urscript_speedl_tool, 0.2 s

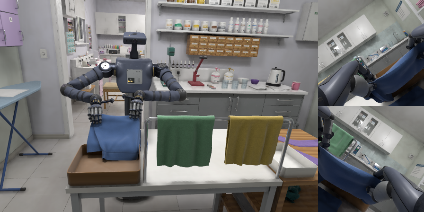R -324 456 1061, 21 75 -63, 16 -66 -73, 2, tips 19 43 121, 22 62 126, 4 58 126, -13 53 122, -27 55 109. L -143 430 1103, -7 74 -66, -1 67 75, 1, tips 17 -36 124, 22 -51 126, 4 -52 124, -12 -47 122, -28 -49 110. Base. Camera 614, 1 31 95, 100 -4 0

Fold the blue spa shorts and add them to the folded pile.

speedl(in_tool([0.004, -0.073, 0.001, -0.11, 0.00, -0.01]), a=5) # right
rq_move(255) # right
set_thumb([0.000, 0.000, 0.000]) # right
set_index([0.000, 0.000, 0.000]) # right
set_middle([0.000, 0.000, 0.000]) # right
set_ring([0.000, 0.000, 0.000]) # right
set_little([0.000, 0.000, 0.000]) # right
speedl(in_tool([0.005, 0.083, 0.003, 0.11, -0.02, 0.03]), a=5) # left
rq_move(254) # left
set_thumb([0.000, 0.000, 0.000]) # left
set_index([0.000, 0.000, 0.000]) # left
set_middle([0.000, 0.000, 0.000]) # left
set_ring([0.000, 0.000, 0.000]) # left
set_little([0.000, 0.000, 0.000]) # left
set_base([0.000, 0.000, 0.00])
